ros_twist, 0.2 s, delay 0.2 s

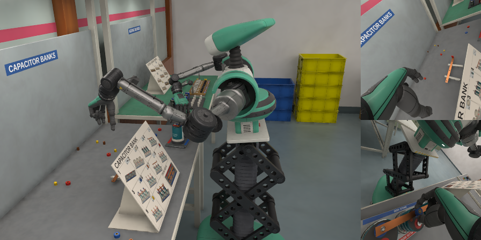R 323 -248 139, 1 0 -100, -55 83 0, 1, tips 6 35 125, 26 56 125, 7 44 70, -10 41 62, -22 41 56. L 519 418 345, 0 0 -100, -76 65 -1, 73, tips 15 -3 125, 24 -91 126, 6 -91 125, -10 -40 66, -21 -39 59. Base. Camera 58 1493 784, 15 -92 -36, -99 -15 -3

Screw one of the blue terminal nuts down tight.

right_twist: {linear: {x: 0.000, y: 0.000, z: 0.000}, angular: {x: 0.00, y: 0.00, z: 0.00}}
right_gripper: {position: 0.000}
right_thumb: {thumb_x: 0.014, thumb_y: 0.000, thumb_z: -0.007}
right_index: {index_x: -0.011, index_y: 0.001, index_z: -0.001}
right_middle: {middle_x: 0.000, middle_y: 0.000, middle_z: 0.000}
right_ring: {ring_x: 0.000, ring_y: 0.000, ring_z: 0.000}
right_little: {little_x: 0.000, little_y: 0.000, little_z: 0.000}
left_twist: {linear: {x: 0.000, y: 0.000, z: 0.000}, angular: {x: 0.00, y: 0.00, z: 0.00}}
left_gripper: {position: 0.073}
left_thumb: {thumb_x: 0.000, thumb_y: 0.000, thumb_z: 0.000}
left_index: {index_x: 0.000, index_y: 0.000, index_z: 0.000}
left_middle: {middle_x: 0.000, middle_y: 0.000, middle_z: 0.000}
left_ring: {ring_x: 0.000, ring_y: 0.000, ring_z: 0.000}
left_little: {little_x: 0.000, little_y: 0.000, little_z: 0.000}
cmd_vel: {linear: {x: 0.000, y: 0.000}, angular: {z: 0.00}}
